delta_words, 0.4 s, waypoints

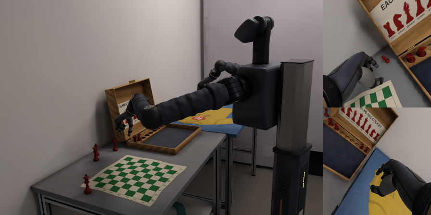R 255 386 1771, 0 100 -1, -90 0 44, 22, tips 15 21 124, 15 73 125, 6 43 74, -10 40 66, -21 39 59. L -216 487 1405, -2 100 3, 89 3 -46, 20, tips 15 -22 124, 15 -72 126, 6 -44 74, -10 -40 66, -21 -40 59. Base. Camera 608, -1 24 97, 100 4 0

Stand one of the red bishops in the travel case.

R right 0t500500500i500499500m500500500r500500500l500500500 L left 161 down 13 away 4 tipleft 1 close 1t500500500i499501500m500500500r500500500l500500500 B500500500
